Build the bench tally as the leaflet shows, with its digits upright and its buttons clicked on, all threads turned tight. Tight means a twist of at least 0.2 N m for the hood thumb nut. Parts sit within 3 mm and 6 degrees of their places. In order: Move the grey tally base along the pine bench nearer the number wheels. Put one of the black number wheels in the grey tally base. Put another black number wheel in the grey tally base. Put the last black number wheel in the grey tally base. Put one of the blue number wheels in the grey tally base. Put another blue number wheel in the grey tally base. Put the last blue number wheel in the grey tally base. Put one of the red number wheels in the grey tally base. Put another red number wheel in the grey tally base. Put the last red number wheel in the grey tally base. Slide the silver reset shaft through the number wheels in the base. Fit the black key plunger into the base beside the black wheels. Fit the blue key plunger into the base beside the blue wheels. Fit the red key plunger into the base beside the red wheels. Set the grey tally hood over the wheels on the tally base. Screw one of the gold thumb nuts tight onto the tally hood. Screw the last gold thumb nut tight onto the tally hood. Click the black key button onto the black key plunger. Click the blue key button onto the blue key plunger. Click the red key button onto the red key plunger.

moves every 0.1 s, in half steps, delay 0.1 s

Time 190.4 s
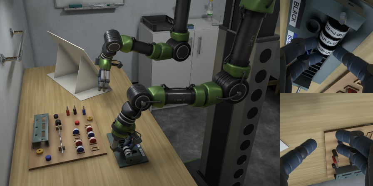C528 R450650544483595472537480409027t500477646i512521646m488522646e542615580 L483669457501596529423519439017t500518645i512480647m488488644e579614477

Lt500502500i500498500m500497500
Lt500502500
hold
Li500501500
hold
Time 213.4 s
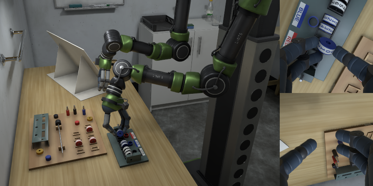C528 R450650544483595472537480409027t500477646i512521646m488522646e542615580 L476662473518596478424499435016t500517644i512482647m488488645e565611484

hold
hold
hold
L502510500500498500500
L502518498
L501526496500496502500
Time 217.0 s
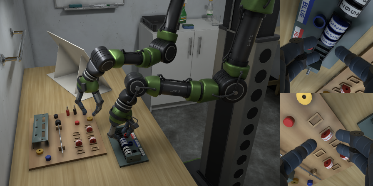C528 R444657492503599488599495487027t500477646i512521646m488522646e521608557 L481660470499596527428518433023t500521645i512479647m488483646e580614479

L582388465483450493500
R501508494 L595394459482448491500t500501500m500498501
R502502500500498500500 L606404455482446491500
L614416450482444491500
L619426447482444491500
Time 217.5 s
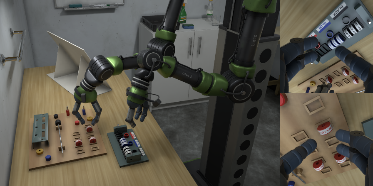C528 R444661488503599490600497499027t500477646i512521646m488522646e520608556 L498639461496599515455512411025t500522645i512480646m488480647e588615480

L625440444482444491500
L625456444482446491500
L613476448485452492500
L593490459487462492500
L562498472
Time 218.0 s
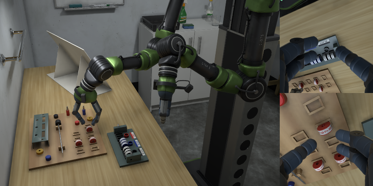C528 R444661488503599490600496499027t500477646i512521646m488522646e520608556 L521630450498600503491503400025t500522645i512480646m488479647e600614483

L532500487495488497500
hold
L504500499
hold
hold
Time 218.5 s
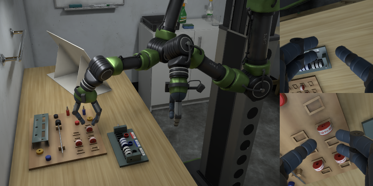C528 R444661488504599490600496499027t500477646i512521646m488522646e520608556 L527630447500600500498500400025t500522645i512480646m488479647e602614484

R502516500
R502534498
R500546498500498500500
R500548500t500504500i500497500m500496500
R500534502t500505500i500496500m500495500
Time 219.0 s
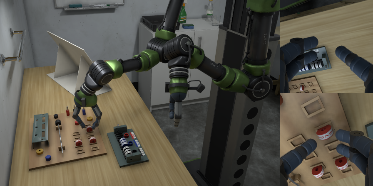C528 R444667488504599490600496500026t500478646i512521646m488521646e519607555 L527630447500600500498500400025t500522645i512480646m488479647e602614484

Rt500505500i500496500
R502506502t500504500i500496500m500496500
Rt500502499i500499500m500499500
Rt500505498i500496499m500498499
Rt500508497i500494498m500496498
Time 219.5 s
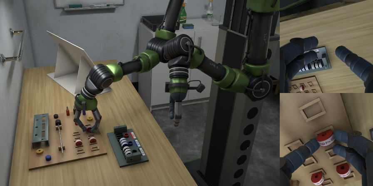C528 R444669488504599490600496500018t500482645i512519647m488516646e519607555 L527630447500600500498500400025t500522645i512480646m488479647e602614484

hold
Ri500492498m500496499
Ri500491497
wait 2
R502496500
R512476498504500501500
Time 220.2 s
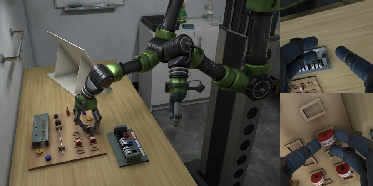C528 R444669488504599490600496500014t500484645i512519647m488511645e519607555 L527630447500600500498500400025t500522645i512480646m488479647e602614484

R527454494510500500500
R560436483523502503500
R597434471535502503500
R626454462545502503500
R639482458547502503500
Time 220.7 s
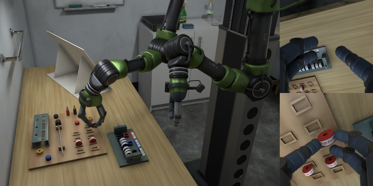C528 R454660485502600503600498499014t500484644i512519647m488511645e523607551 L527630447500600500498500400025t500522645i512480646m488479647e602614484

R626506462543504503500
R601520470533502503500i500490497
R564518482522502501500
R537512492
hold
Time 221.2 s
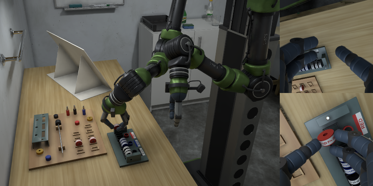C528 R475661479501596528600500497014t500484644i512519647m488511645e527604542 L527630447500600500498500400025t500522645i512480646m488479647e602614484

R508502501502500500500
hold
hold
hold
R499508504
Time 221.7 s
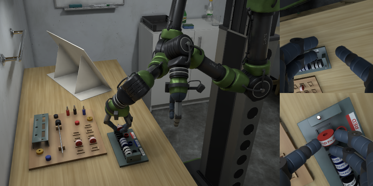C528 R476662478501596529600500497014t500484644i512519647m488511645e527604541 L527630447500600500498500400025t500522645i512480646m488479647e602614484

R499516504498500500500
R497522507498502500500
R497524507
R497524507
R499524506496500499500
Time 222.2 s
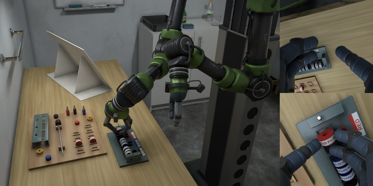C528 R475666479501596529600500496014t500484644i512519647m488511645e527604541 L527630447500600500498500400025t500522645i512480646m488479647e602614484

R499514506485500494500
R499506506472500490500
R499498508462500488500
R499496508455500485500
R498494510451500485500
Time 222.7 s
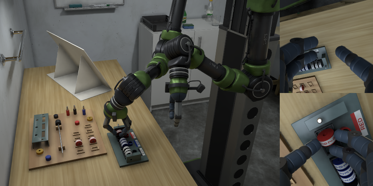C528 R475668480507599511600493497014t500484644i512519647m488511645e528608550 L527630447500600500498500400025t500522645i512480646m488479647e602614484

R498496512451500483500
R498500512451500483500
R498502512455500485500t500505499i500489496
R500502510468500489500
R499502506
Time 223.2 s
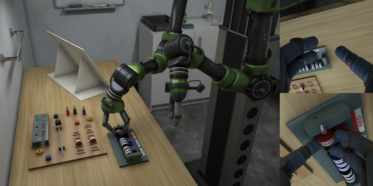C528 R475668481518596480598482501014t500484645i512518646m488511645e532612563 L527630447500600500498500400025t500522645i512480646m488479647e602614484

hold
R502502502t500505498i500491497
R502500502
hold
Rt500505499
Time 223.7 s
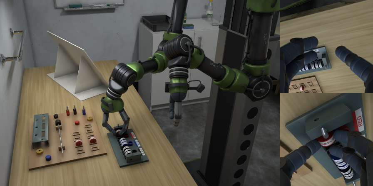C528 R475668481519595477598481502014t500484645i512518646m488511645e532612564 L527630447500600500498500400025t500522645i512480646m488479647e602614484

hold
hold
R502502500
Rt500504499i500493498
R502502500t500501499i500498499
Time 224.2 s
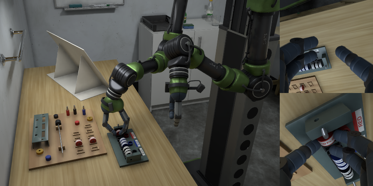C528 R475669481519595477598481502014t500483646i512518646m488511645e532612564 L527630447500600500498500400025t500522645i512480646m488479647e602614484

Rt500499500i500501500m500501500
Rt500498500i500502500m500502500
R500500502t500497500i500503500m500504500
hold
Rt500497500m500503500
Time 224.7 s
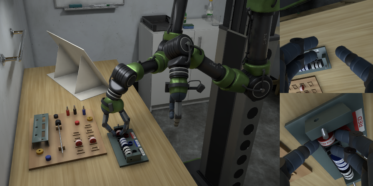C528 R475669481519595477598481502020t500480646i512521646m488514645e532612564 L527630447500600500498500400025t500522645i512480646m488479647e602614484

Ri500499500m500504501
Rt500499500m500505502
hold
R502498502
R502494502
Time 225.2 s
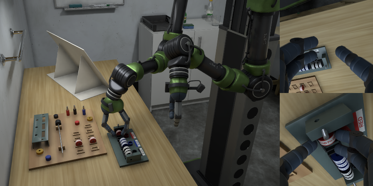C528 R475669481519595477598481502024t500478646i512521646m488519646e532612564 L527630447500600500498500400025t500522645i512480646m488479647e602614484

R500486502t500499500i500501500m500502500
R498470500498500500500
R489456496494500501500
R463450484484502500500m500501500
R431454470474504500500
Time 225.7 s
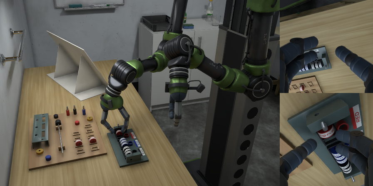C528 R473663480519595474598481502027t500477646i512521646m488521646e532612564 L527630447500600500498500400025t500522645i512480646m488479647e602614484

R402468459464504500500
R389484453460504500500
R398498457464504502500
R418502466470504501500
R448502480
